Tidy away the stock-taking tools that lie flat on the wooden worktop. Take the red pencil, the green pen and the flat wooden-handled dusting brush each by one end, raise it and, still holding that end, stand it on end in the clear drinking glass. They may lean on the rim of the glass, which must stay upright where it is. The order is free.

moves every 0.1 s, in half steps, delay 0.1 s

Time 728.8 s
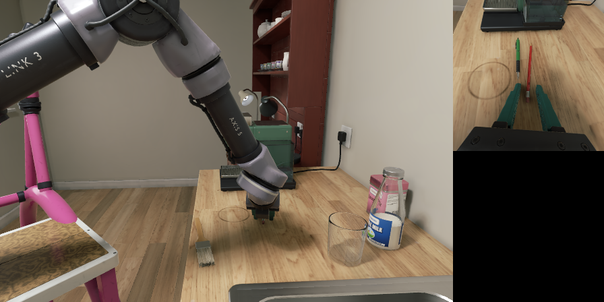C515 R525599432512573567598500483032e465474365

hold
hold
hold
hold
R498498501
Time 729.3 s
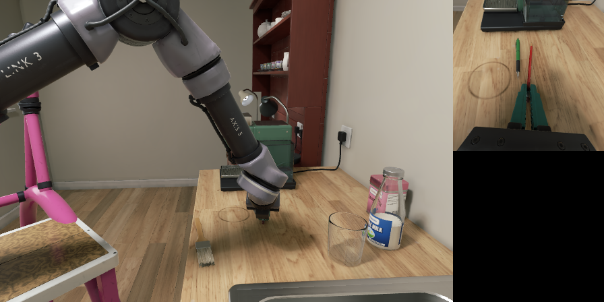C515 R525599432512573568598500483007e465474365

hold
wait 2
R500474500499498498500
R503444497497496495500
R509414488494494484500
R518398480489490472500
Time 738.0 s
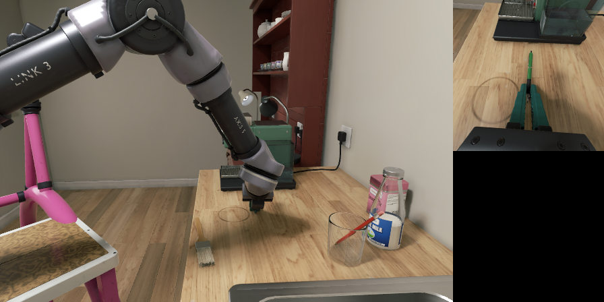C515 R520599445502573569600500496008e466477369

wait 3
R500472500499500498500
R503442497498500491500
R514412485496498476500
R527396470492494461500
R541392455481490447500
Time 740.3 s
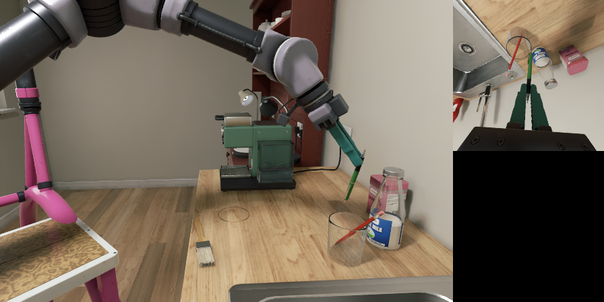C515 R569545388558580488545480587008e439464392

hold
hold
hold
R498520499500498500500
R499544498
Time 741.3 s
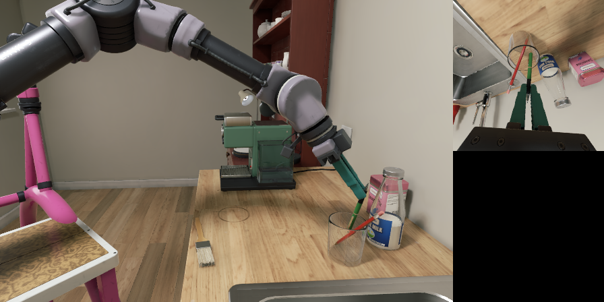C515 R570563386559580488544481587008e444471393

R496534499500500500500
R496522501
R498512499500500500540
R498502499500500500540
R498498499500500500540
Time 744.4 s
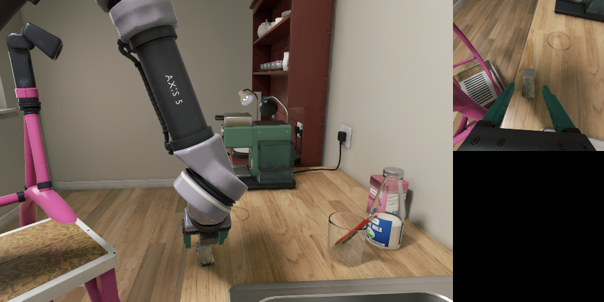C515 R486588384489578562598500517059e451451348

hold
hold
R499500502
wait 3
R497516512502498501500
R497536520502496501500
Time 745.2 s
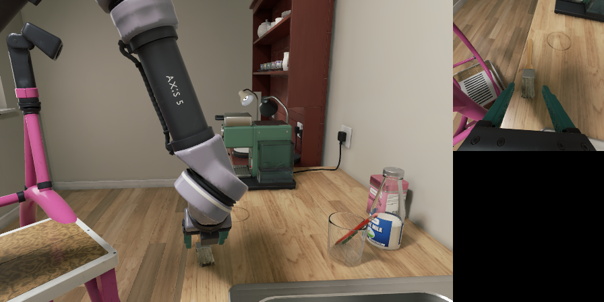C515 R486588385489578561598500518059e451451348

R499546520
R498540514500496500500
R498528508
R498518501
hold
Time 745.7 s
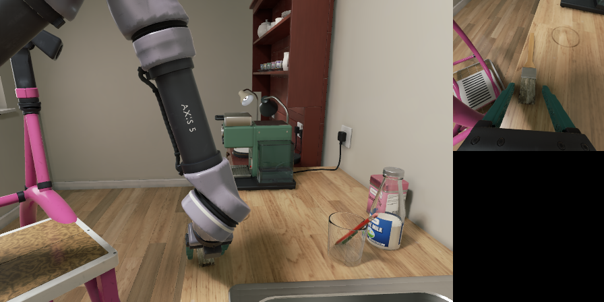C515 R486598389487577562598500521059e459459351

hold
hold
R498500499500502500460
R498500499500500500460
R498500499500500500460
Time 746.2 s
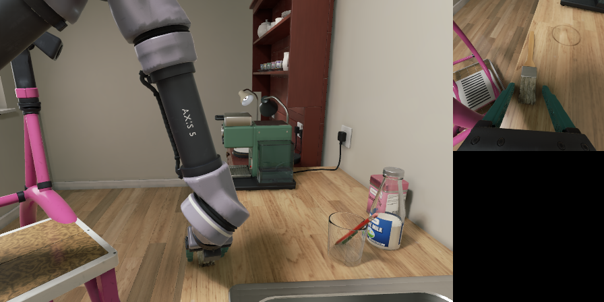C515 R486599388487577562598500520059e459459350

hold
R498500501500500500460
R499500502500500500490
R499500502500500500490
R499500502500500500490
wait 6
R499474502498502501500
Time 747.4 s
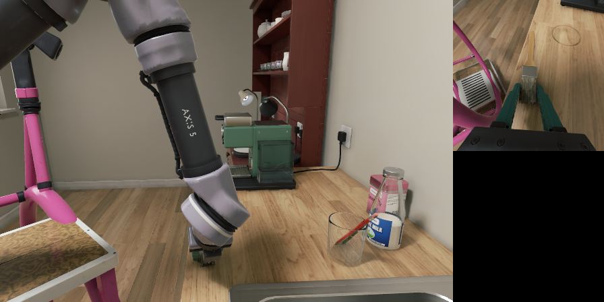C515 R486599388487577562598500520035e459459350

R503444503499508504500
R510414503499526512500
R518400501500542525500e435438487
R525400500502554532500
R531412502503560536500
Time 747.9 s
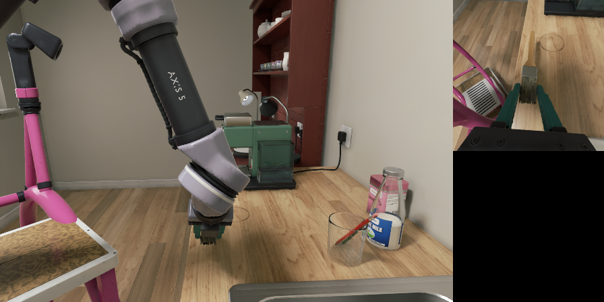C515 R488583389491577563599510502035e449448348

R533424501504564538500
R532432503504564538500
R532440503506564539500
R534444503509562538500
R537448502510562538500
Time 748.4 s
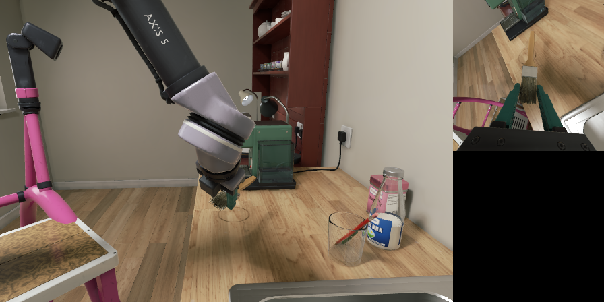C515 R497563389503574568575543450035e437439344

R537450502512562539500
R535454501514562539500
R535456499514562539500e479488501
R537460500516562540500
R539462502517560538500
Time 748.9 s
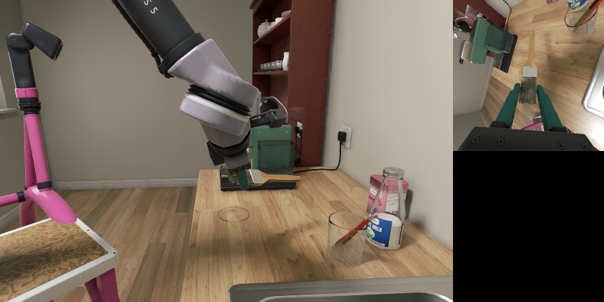C515 R507551389517569570517568429035e431435342

R539462500519560538500
R539462500521560539500
R539464500523560537500
R541466501526560536500
R544468499526560536500
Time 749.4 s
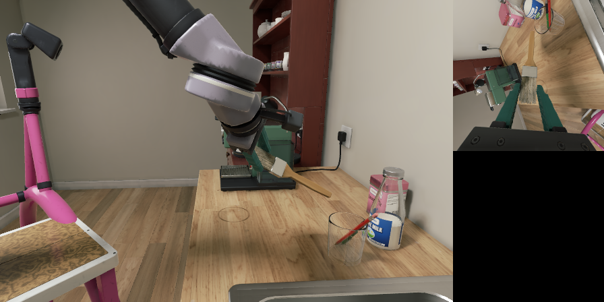C515 R518541389532565569454574451035e427433341

R544470499527558536500
R544470499530558535500
R544472497530558533500
R546472498532558534500
R548474498535558532500e504502509
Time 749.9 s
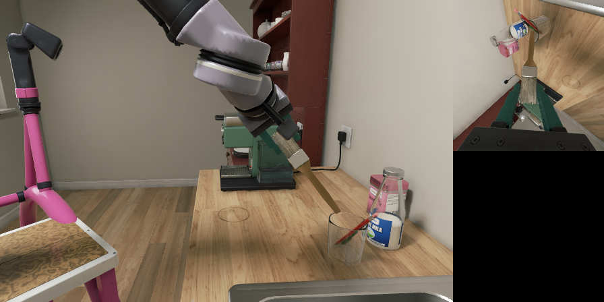C515 R531534388547561564418558505035e426433340

R552476498537556531500
R554480500538556529500
R558482499536552526500
R556486499533546523500
R552494498523532514500
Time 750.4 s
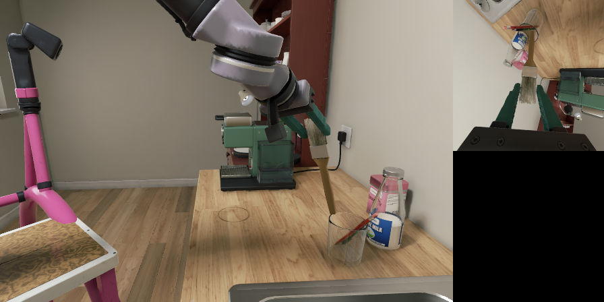C515 R544529388560557556422525558035e429434342

R544498499514518508500
R527502499507508504500
R513500499
R504498501
hold
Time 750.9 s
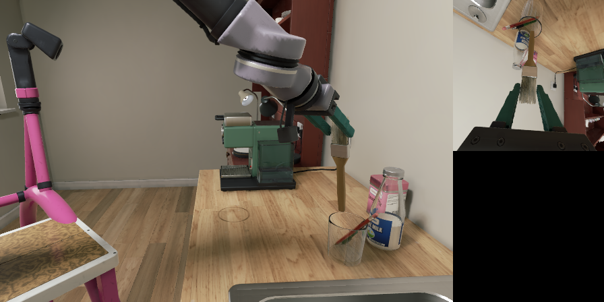C515 R556528387566555552435507575035e435438342

hold
hold
hold
R498520501
R498544499498502499500
R498562499e528522520
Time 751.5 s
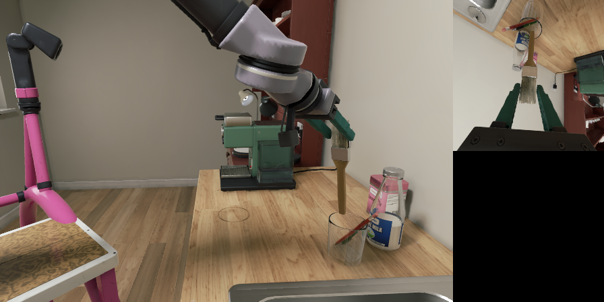C515 R556532387566555552435507575035e436438343

R498568501
R498568499
R498562499
R498546501
R498534499
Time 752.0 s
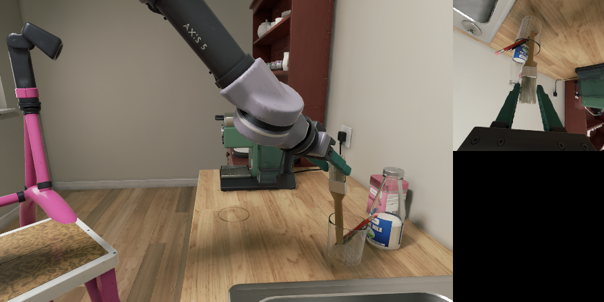C515 R556549387566555551435508576035e445445347

R496522499
R498512499500500500523
R498504501
hold
hold
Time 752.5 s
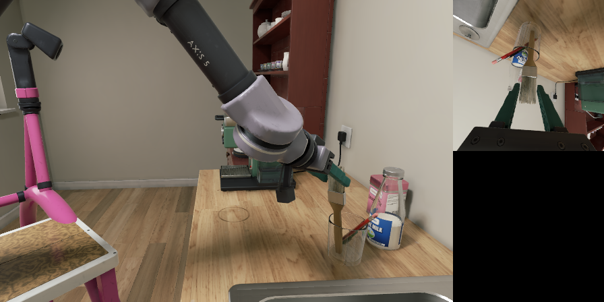C515 R556554387566555551435508576052e448448348

hold
hold
hold
hold
hold
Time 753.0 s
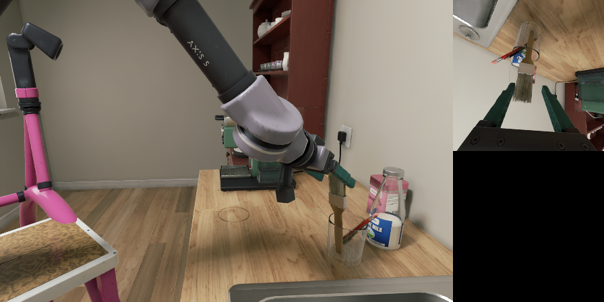C515 R556554387566555551435508576058e448448348

R482484489
R466468474
R448452461e447458480
R439444457
R439438459
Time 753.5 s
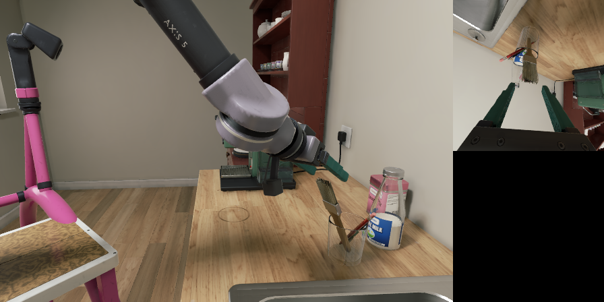C515 R548547381566555551435508576058e441442345

R445440458
R457452468
R470466480
R484478490
R491488495
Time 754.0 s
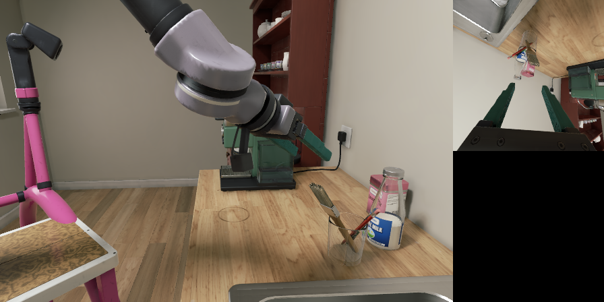C515 R537535373566555551435508576058e425432338

hold
R498498501
hold
hold
hold
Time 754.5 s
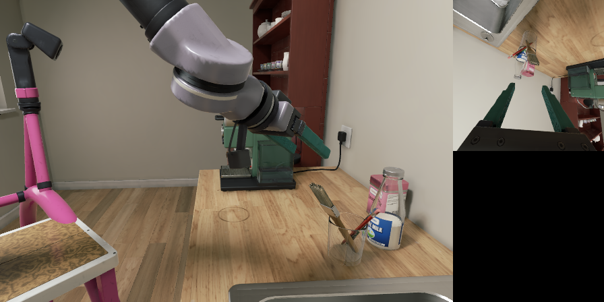C515 R536534372566555551435508576058e424431337

hold
hold
hold
hold
hold
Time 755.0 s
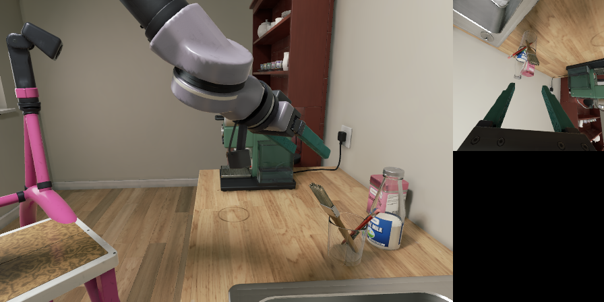C515 R536534372566555551435508576058e424431337

done
